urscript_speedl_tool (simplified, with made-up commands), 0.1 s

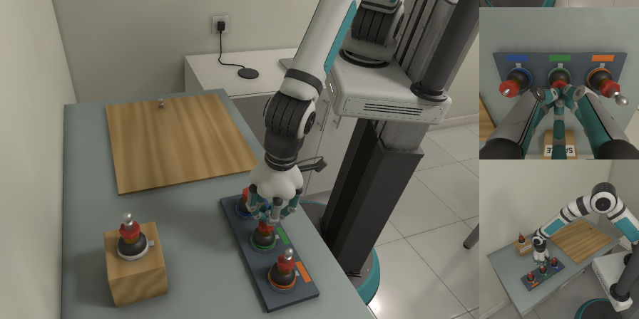R 110 563 500, 0 100 0, -55 0 -83, 7, tips 0 -9 146, 10 -3 146, 7 10 146, -8 10 146, -10 -3 147. Base. Camera 668, 5 64 77, 100 -8 0

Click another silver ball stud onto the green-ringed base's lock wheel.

speedl(in_tool([-0.007, 0.003, 0.041, 0.00, 0.00, 0.00]), a=5)
rq_move(247)
set_thumb([0.000, 0.000, 0.000])
set_index([0.000, 0.000, 0.000])
set_middle([0.000, 0.000, 0.000])
set_ring([0.000, 0.000, 0.000])
set_little([0.000, 0.000, 0.000])
set_base([0.000, 0.000, 0.00])
